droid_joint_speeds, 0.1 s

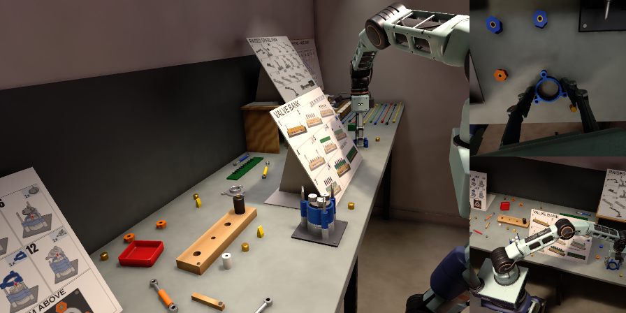R joints 49 71 -27 50 29 64 -84, 367 -580 25, 0 0 -100, 22 -98 0, 70. Torso joints 392. Base. Camera 167 706 411, 50 -80 -31, -86 -49 -12

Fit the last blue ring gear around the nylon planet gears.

[0.01, 0.02, 0.02, -0.03, -0.02, 0.01, -0.06, 0.78, 0.000, 0.000, 0.000, 0.00]
